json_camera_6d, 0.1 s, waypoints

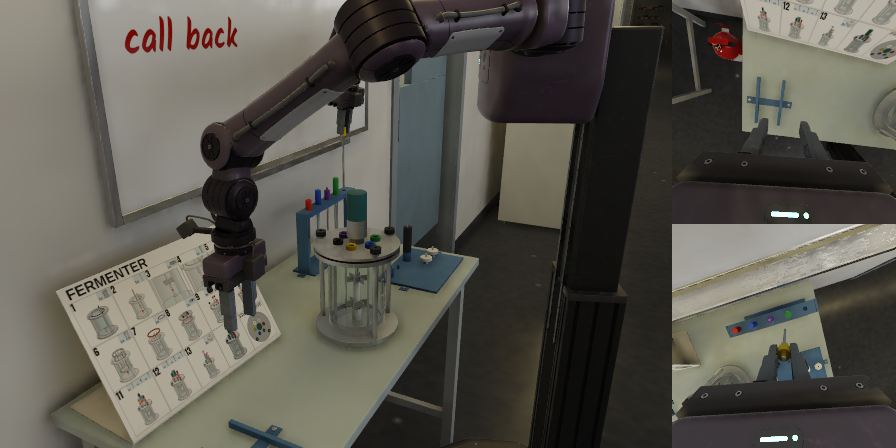R 22 -279 1598, -9 90 43, 65 -27 71, 16. L -159 152 902, 1 94 34, 43 -32 85, 44. Base. Camera 691, -2 -94 -34
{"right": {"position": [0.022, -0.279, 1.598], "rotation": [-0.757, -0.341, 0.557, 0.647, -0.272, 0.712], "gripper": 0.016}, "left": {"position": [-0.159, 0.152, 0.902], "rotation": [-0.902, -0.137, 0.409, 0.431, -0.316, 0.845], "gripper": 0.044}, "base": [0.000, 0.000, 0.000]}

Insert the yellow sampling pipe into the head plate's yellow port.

{"right": {"position": [-0.006, -0.267, 1.551], "rotation": [-0.640, -0.379, 0.668, 0.765, -0.233, 0.601], "gripper": 0.000}, "left": {"position": [-0.160, 0.153, 0.901], "rotation": [-0.899, -0.132, 0.418, 0.438, -0.315, 0.842], "gripper": 0.044}, "base": [0.000, 0.000, 0.000]}
